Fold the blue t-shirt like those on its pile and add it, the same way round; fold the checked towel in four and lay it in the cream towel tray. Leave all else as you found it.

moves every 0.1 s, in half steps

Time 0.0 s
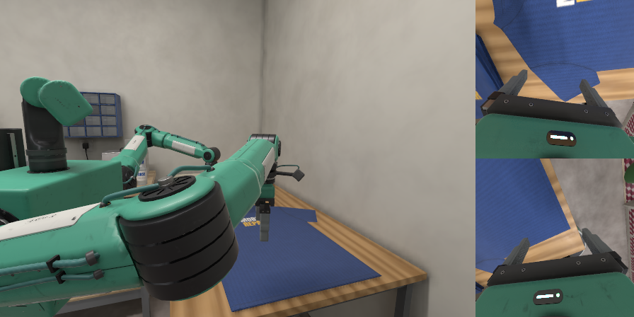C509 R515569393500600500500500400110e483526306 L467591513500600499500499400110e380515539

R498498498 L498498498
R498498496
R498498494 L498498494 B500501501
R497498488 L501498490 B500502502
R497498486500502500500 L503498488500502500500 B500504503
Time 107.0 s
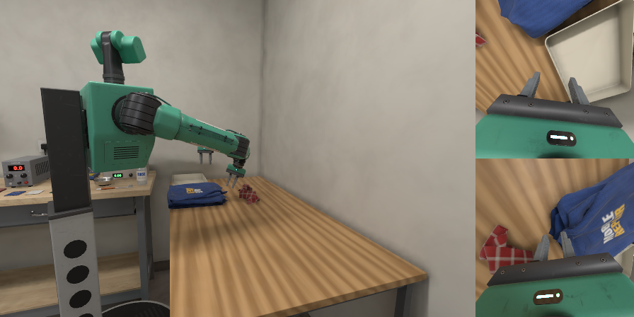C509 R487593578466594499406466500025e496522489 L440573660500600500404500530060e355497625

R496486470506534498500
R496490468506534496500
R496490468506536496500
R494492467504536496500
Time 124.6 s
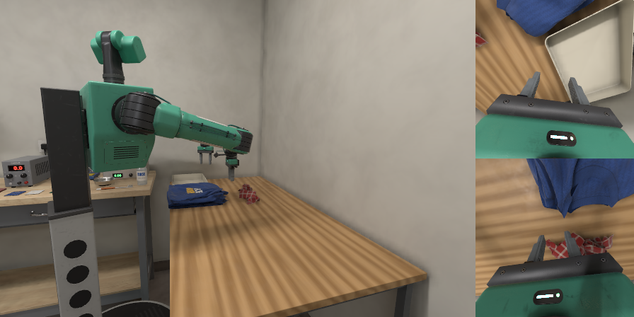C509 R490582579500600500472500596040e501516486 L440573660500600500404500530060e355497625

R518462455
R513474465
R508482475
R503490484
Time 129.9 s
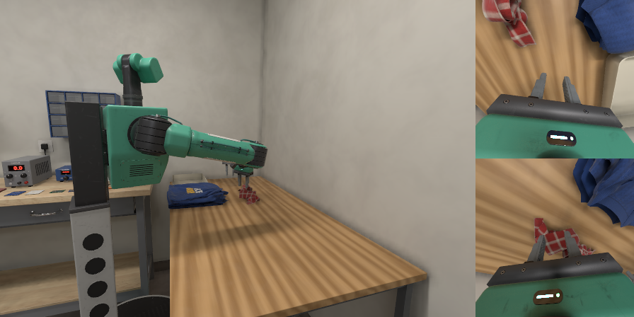C509 R507593582500599514415493553040e514530481 L486592651500600500400500510035e396516633

R488500521506466496500 L520502479500486500500
R488500521506466498500 L520504479500486500500e529502486
R490500519506466498500 L517506481500486500500e525504488
R490500521506464496500 L518506479500488498500e525506490
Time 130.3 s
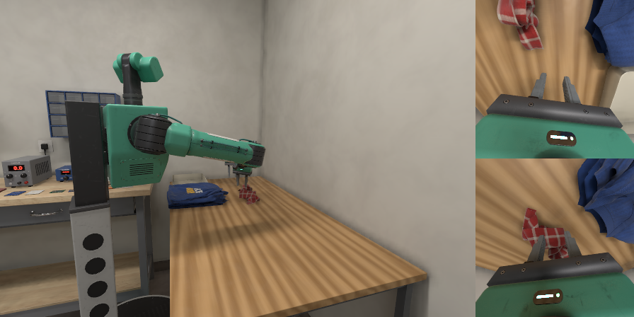C509 R505594587498598518404493529040e513530484 L490594648500600500400500499035e401516631

R490500521506464496500 L520506479500488500500
R490496521506464498500 L520502479500486500500
R490502519506466498500 L520508477502486500500
R492508521506466496500 L520512479502484500500
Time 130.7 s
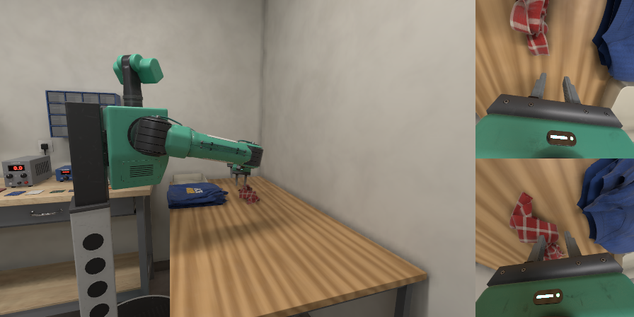C509 R503595592495598521400494502040e511531487 L495596644500600500401500489035e405517629

R492514521506466494500 L520518479500482500500
R492524519506468494500 L520524479500482500500
R495528516504474494500 L517528481500484500500
R495524510504480494500 L513522483500488500500
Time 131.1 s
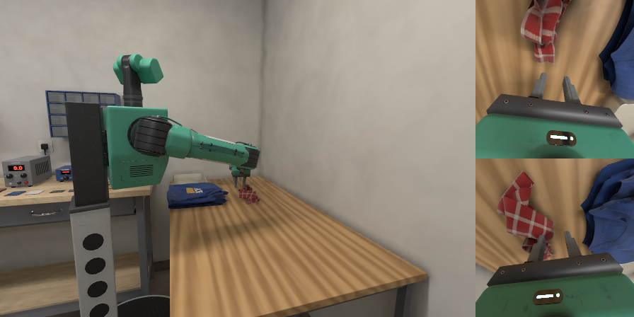C509 R502600597493597523402498479040e507534491 L499601640500600500403499476035e410521626

R498516506504486496500 L507516488500492500500
R498508502 L503506490502496498500
hold
R498496498500500500500
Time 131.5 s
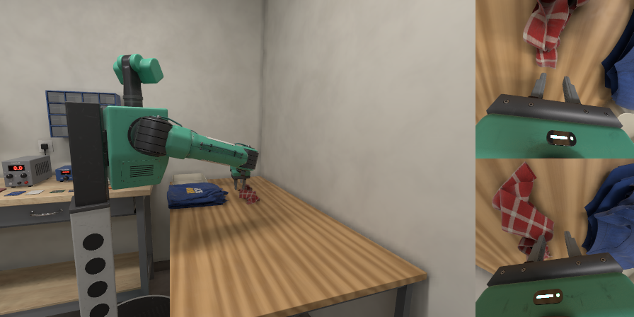C509 R502602598493597524404500472040e506535492 L500603639500600500404500472035e411522625

R498496498
hold
hold
L500498498
R500496496
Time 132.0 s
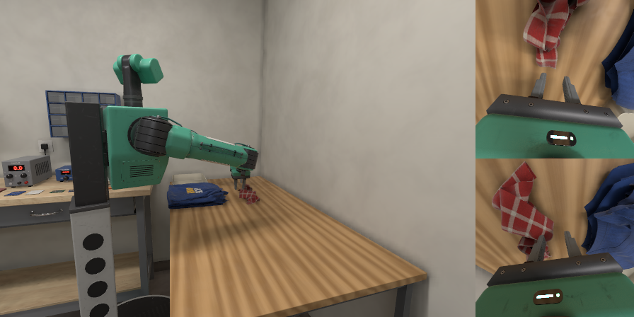C509 R502602598493597524404500472040e506535492 L500603639500600500404500472035e411522625

L500496496
L500496496
hold
hold
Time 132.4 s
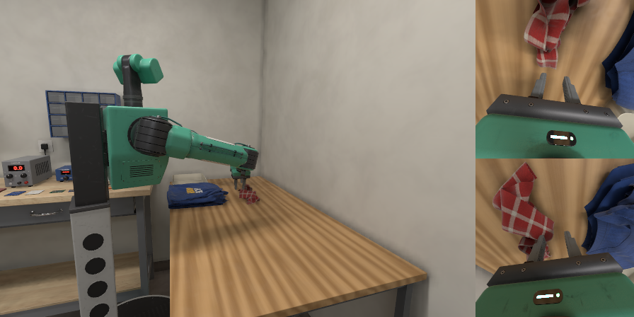C509 R502602598493597524404500472040e506535492 L501603639500600500404500472035e411522625

R498504498500500500505 L498504498
R498512498 L498512498
R498522498 L500520496
R498526498 L500524496
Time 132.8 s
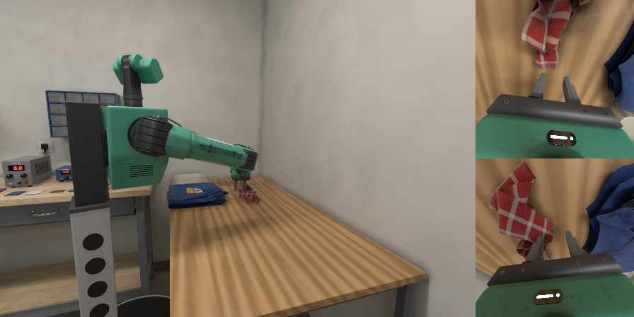C509 R502606598493597524404500472045e506537492 L501607639500600500404500473035e412524624

R496530498 L500528498e519516485
R496530498 L500528498
R496530498 L500526496500500500500
R498528496 L498526496
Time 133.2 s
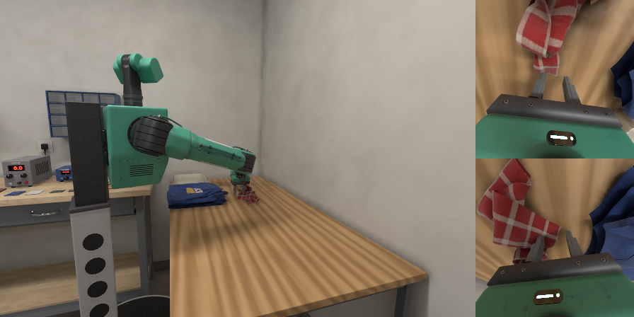C509 R501612598493597524404500472045e504540493 L501613638500600500404500473035e413527623

R498526496 L498524498
R496522498 L500520498
R496516500 L500514496
R498512498 L498510496
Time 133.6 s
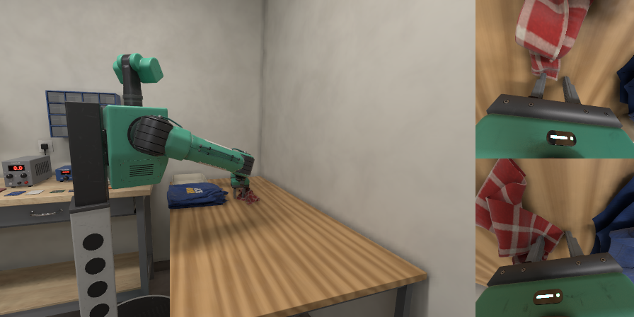C509 R501617598493597524404500472045e502542494 L501618638500600500404500472035e415530621

hold
hold
R500502496
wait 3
R499502492 L500502496
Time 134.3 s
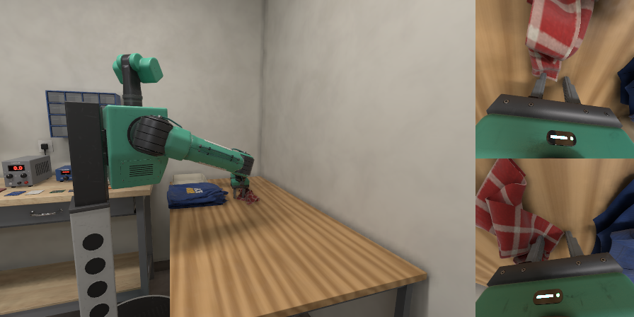C509 R501617598494597524404501472045e502543494 L501618638500600500404500472035e415530621

R499504488 L500504494
R499504490
L498504496
hold
hold
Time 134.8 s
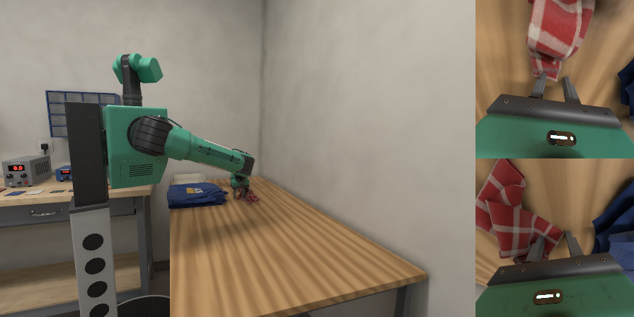C509 R501617598494597524404501472045e502543493 L501618638501600500404501472035e415530621

R498504496500500502497 L498504496500500502497
R498504496500500502496
L498504496500500502497
R498502496498500502497
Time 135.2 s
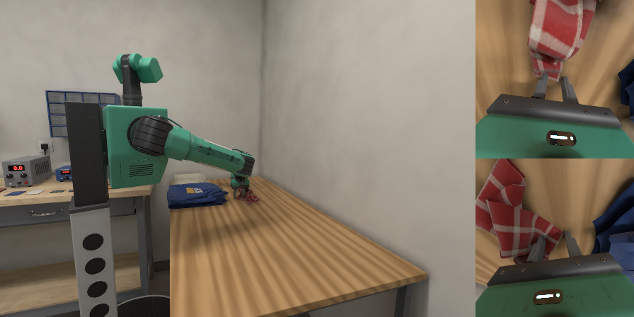C509 R501617597494597525404501472039e503543493 L502618638500600500404500472029e415530621

L496504496500500502497
R496504496500502502497
L496506498500500502497
R496502496500500502497
